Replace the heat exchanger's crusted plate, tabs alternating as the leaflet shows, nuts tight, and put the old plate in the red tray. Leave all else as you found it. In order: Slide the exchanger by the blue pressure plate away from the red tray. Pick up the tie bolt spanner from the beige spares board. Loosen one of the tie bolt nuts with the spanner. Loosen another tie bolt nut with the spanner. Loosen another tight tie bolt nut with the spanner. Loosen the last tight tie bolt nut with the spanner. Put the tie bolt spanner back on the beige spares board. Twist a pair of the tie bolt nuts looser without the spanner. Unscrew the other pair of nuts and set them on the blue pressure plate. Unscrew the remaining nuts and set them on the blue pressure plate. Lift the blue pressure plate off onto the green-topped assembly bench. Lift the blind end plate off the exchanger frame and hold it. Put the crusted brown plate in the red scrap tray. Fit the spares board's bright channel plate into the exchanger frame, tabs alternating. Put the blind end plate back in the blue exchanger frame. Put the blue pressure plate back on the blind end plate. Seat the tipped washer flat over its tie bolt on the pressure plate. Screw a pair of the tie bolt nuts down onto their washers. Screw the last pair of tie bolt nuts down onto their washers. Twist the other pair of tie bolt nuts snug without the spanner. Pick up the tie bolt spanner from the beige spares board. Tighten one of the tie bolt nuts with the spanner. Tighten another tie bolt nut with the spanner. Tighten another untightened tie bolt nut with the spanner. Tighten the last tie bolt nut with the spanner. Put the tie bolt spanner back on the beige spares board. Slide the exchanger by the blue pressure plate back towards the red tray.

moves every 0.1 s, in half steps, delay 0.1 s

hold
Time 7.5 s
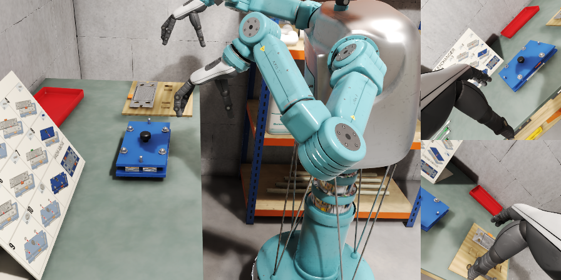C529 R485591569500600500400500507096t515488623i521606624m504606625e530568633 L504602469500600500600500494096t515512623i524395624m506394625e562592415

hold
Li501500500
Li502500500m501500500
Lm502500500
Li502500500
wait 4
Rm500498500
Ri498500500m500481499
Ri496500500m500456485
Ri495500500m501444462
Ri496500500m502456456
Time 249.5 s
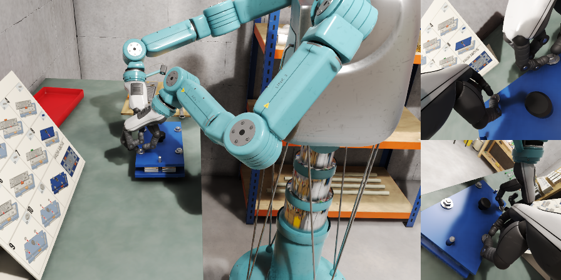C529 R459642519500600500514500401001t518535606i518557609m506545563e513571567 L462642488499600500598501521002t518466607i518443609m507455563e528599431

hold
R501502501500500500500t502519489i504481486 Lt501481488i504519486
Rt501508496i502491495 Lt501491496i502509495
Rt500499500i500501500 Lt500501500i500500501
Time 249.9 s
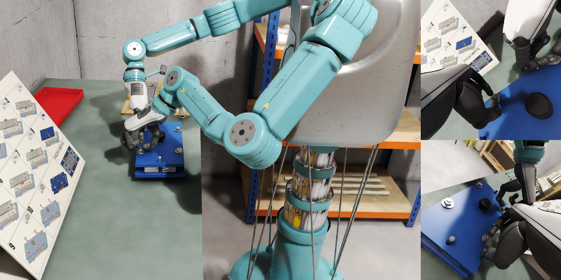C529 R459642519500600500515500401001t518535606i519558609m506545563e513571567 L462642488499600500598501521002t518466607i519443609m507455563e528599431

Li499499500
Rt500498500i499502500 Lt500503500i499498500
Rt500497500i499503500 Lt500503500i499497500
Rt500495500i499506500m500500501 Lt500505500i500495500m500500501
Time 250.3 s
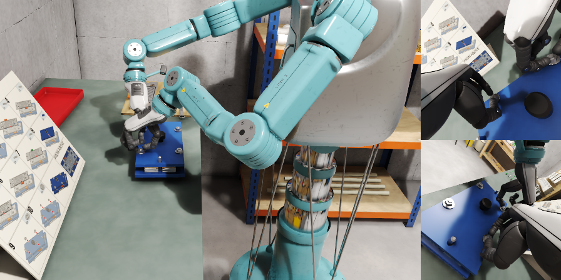C529 R459642519500600500515500401003t518533606i518559609m506545563e513572567 L462642488499600500598501521004t518467607i518441609m507455563e528599431

Rt500497500i499506499m500499505 Lt500502500i500494499m500501505
Rt500499500i500503499m500500506 Li500496499m500501506
Rm500500506 Lt499499500i499499499m500500506
Rm500500506 L499498499500502500500m500500506
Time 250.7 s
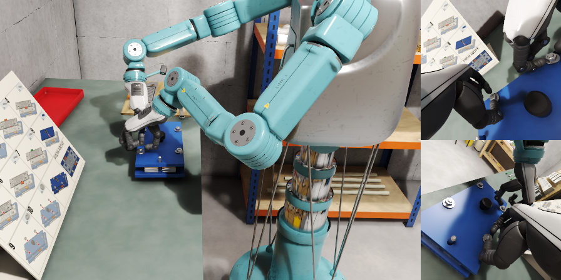C529 R459642519500600500515500401009t518530606i518564608m506544568e513572567 L463642488500600500598501520009t518470607i518436608m507456567e528599431

R497500500500512500500i500499500m500499505 L499498499500514500500i500501500m500500506
R497498500500528500500 L499498501500528500500
R500498503500538500500m500500502 L499498501500536500500
R501498501500540500500e502502574 L500498500500540500500
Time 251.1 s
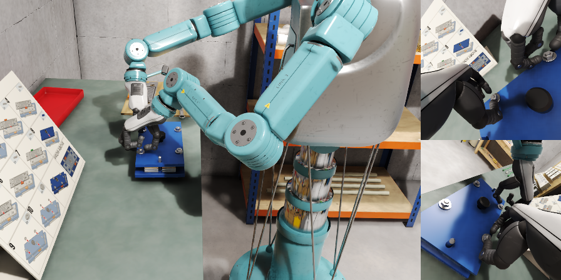C529 R458642519500600500502500400008t518530606i518564608m506543573e513574579 L462642488499600500600501507008t517469607i518436608m507457574e528597427

R501500501500540500500 L500498500500540500500
R500498500500546500500 L500498500501546499500
R500498503500556500500 L497498500501554499500
R501498501500564500500 L497498500500562500500
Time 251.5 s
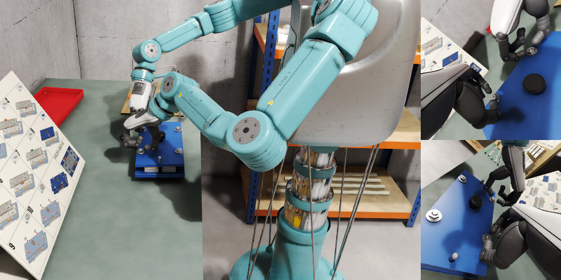C529 R458642519500600501471501404008t518530606i518563608m506544574e513572590 L462642488500600500597500476008t517469607i518436608m507456574e528592421

R503500500499566499500e505496532 L499498501500566500500
R504498498497570500500e516528521 L500498500500570500500
R501498501497574500500 L500500500500572500500e473452482
R499498501499578501500 L499500501501576499500
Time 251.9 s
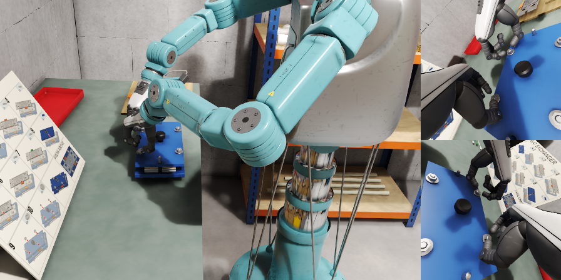C529 R459642519501600500430501428008t518530606i518563608m506544574e515575595 L462641488500600499575500434008t517469607i518436608m507456574e524584416

R496500502500582500500 L499500499500580497500
R497500500501588501500 L499500501500586500500
R500500500501594501500 L502502504500594500500
R501502501501600501500 L502502504501600499500
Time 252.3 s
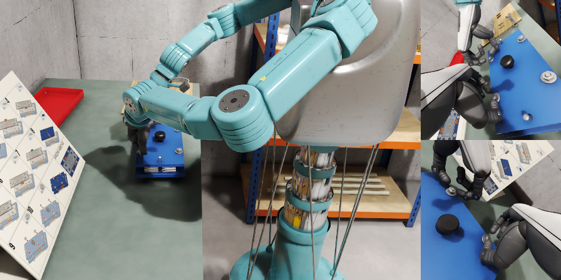C529 R459642520500600500402500479008t518530606i518563608m506544574e517581587 L462642488500600499527499404008t517469607i518436608m507456574e517580420

R503506500500604500500e503510409 L502502504501604499500
R503506500500600500500e500492401 L502502504503602500500
R501502501501568501500 L502502504500570500500
R503500500503530500500 L501500501
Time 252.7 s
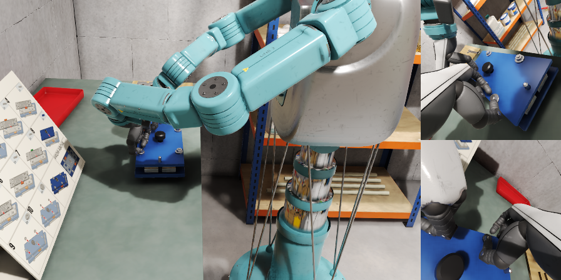C529 R459642520500600499412500547008t518530606i518563608m506544574e518582570 L462642489500600501458501409008t517469607i518436608m507456574e508578436

L501502499499506501500
hold
hold
hold
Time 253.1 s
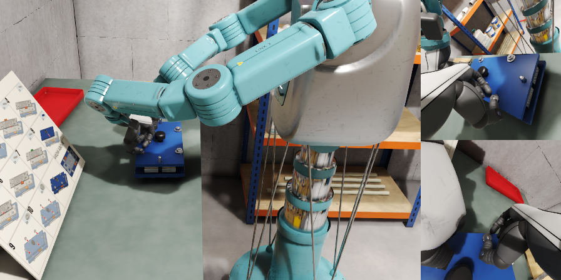C529 R460642520500600500415500553008t518530606i518563608m506544574e518582569 L462642489500600500452500412008t517469607i518436608m507456574e507578437

R499500501500482500500t500502500i500497500 L500500500500484500500t500498500i500503500
R499500501500468500500t500505500i501495500 L500500500500472500500t500496500i500505500
R499500501500470500500i501495500 L500500500500474500500i500505500
R500500500500482500500i501495500 L500500500500484500500t500497500i501505500
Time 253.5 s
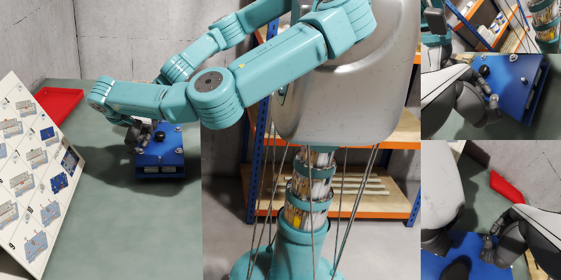C529 R459642520500600500408500540004t518533606i518560608m506544574e518582574 L462642489500600500463500407004t517467607i518440608m507456574e510579433

R500500500500488500500t500501500i500495500 L500500500500488500500t500499500i501506500
R500500500500490500500t500497500i500495500 L500500500500490500500t500503500
R500502500499490499500t500505496i501493495m500500499 L501502499500490500500t501498497i501504497
R501502499499490499500t501514491i503486489m500500497 L500502497500490500500t501489493i502511492m500500497
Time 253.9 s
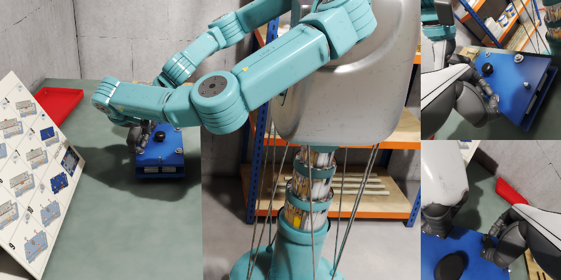C529 R459642520500600500405500532002t518533607i518557609m506544574e518582576 L462642489500600500471500404002t517467607i519444609m507456574e511579431

R501502499500490500500t503521487i505481485 L498502496500490500500t503480488i504517486
R501500499500486500500m500500497 L500500497500486500500t503479487i505520485m500500497
R500500497500460500500t502522487i504478485m500500497e493490537 L500500497500464500500t503478486i505522484m500500497
R499502499500432500500i505478484m500500497 L500502497500438500500m500500497
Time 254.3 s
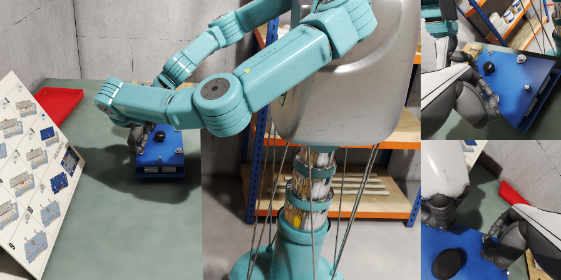C529 R459642520500600500402500522001t518534606i518557609m507544571e517581580 L462642489500600500481500402002t518466606i518443608m507456571e513580427

R499502499500416500500m500500497 L498502496500424500500m500500497
R499502499500412500500e493474560 L500502494500422500500m500500497e531494450
R500502497500410500500t503522486m500500497 L501502496501422499500
R501504499500412497500 L501502496501422499500m500500497
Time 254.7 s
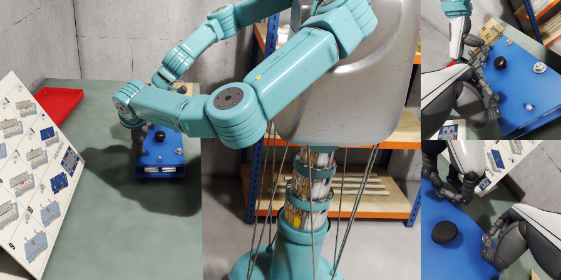C529 R459642520500600500407500464001t518534607i518557609m507544567e515576592 L462642488500600499533499406001t518466607i519443609m507456567e519580417

R501504499500420497500 L501502496500428500500
R501504499500428500500m500500497 L503502497500436500500m500500497
R501504499500432500500 L503502497500440500500
R501504499500434500500 L503502497500440500500
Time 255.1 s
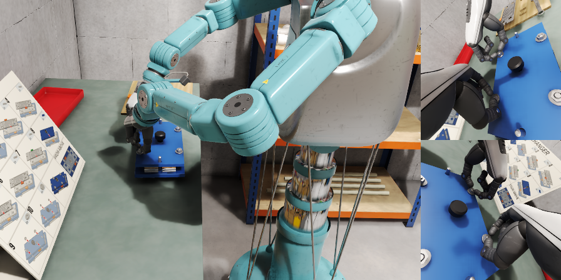C529 R458642519500600500440500420001t518534607i518557609m507544564e513572593 L462642488500600499573500432001t518466607i519443609m507456564e524583415

R500502500500434500500m500501499 L503502497500440500500m500499499
R500502500500432500500 L503502497501440501500
R500502500500430500500 L503502497500438500500
R501502499500438500500 L503502497500444500500
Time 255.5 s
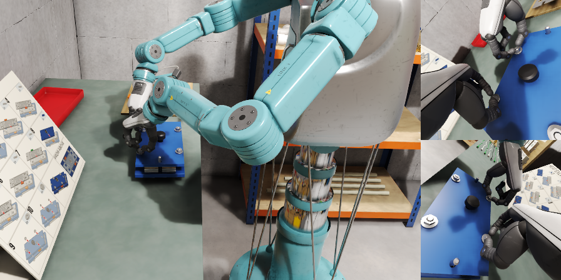C529 R458642519501600500483500401001t518534607i518557609m507545563e513574582 L462642488500600500595500468002t518466607i519443609m507455563e526590420

R503502500499462501500 L501502499500466500500
hold
hold
Rt502520488i505480485 L501502499t502480488i504520485
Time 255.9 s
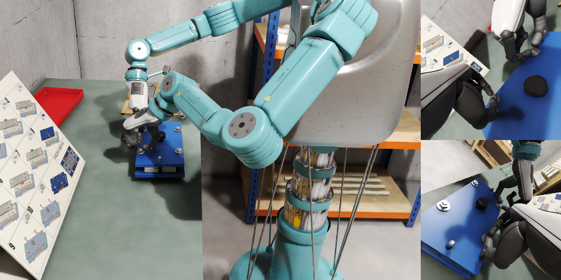C529 R458642519500600499506499400001t518534607i518557609m507545563e513573575 L462642488500600500599500489002t518466607i519443609m507455563e526592422

Rt501509495i502490494 Lt501491495i502510494
Rt500499500i501500500 Lt500501500i500500501
Ri500501500 Li500499500
Rt500498500i500502500 Lt499502500i499498500
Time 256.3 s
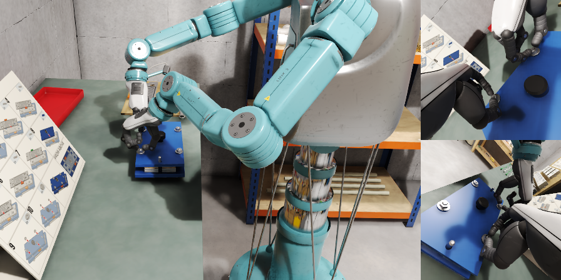C529 R458642519500600499506499400002t518534607i519557609m507545563e513573575 L462642487500600500599500488002t518466607i519443609m507455563e526592422

Rt500497500i499503500 Lt500503500i499497500
Rt500495500i499505500 Lt500505500i499495500
Rt500494500i499509499m500499505 Lt500506501i499491499m500501505
Rt499497500i499506499m500499506 Lt499503500i499494499m500502507
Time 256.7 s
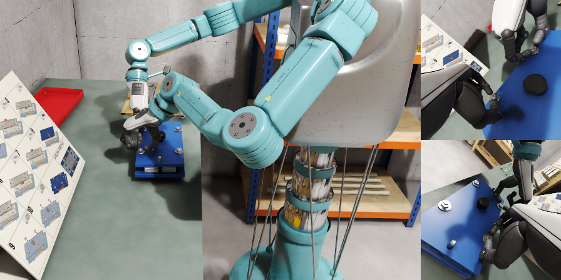C529 R459642519500600500506500400009t518529607i518563609m507544563e513573575 L462642487500600500599500488010t518471607i518437609m507456564e526592422

Rm500500506 Lm500501509
Rm500500506
R499498501500518500500m500500506 L500496500500512500500m500499504
R499492501503544500500e501498569 L499492501500528500500i500501500m499500502
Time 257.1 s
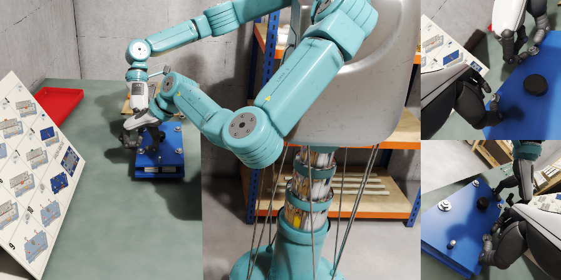C529 R458642519500600500502500400012t517528607i517566608m507544572e513574578 L462642487500600500599500485012t517472607i517434608m507457572e526592422

R500492503500560500500i500499500e500490582 L499492501500538500500
R501494501500564500500 L499496501500542500500m500500501
R501500501497550500500 L501500499500532500500
R501500499497526500500 L500498500
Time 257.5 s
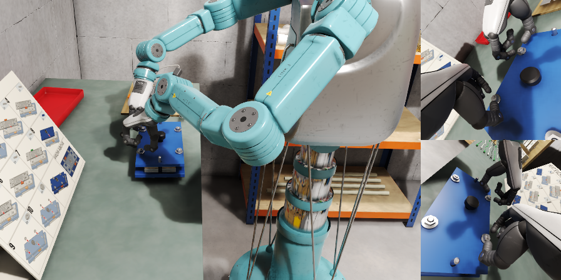C529 R459641519500600501462500407011t517528607i517566608m507544574e513571591 L462641488499600500592500460012t517472607i517434608m506457574e526587418

R500500500
hold
L500500500
R499502501 L504502501
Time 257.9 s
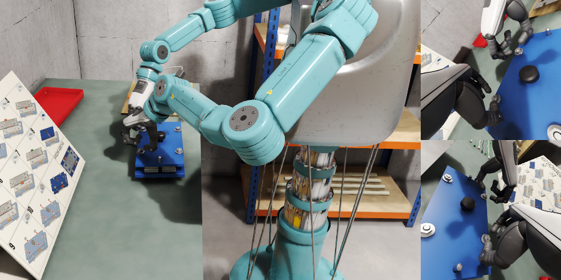C529 R458641519500600500459500409011t517528607i517565608m507544574e513571592 L462641488500600500591500459012t517472607i517435608m507457574e526587417

R492508514 L514508508
R491512522 L522512509
R514508508 L508510486
R535502486 L485504464
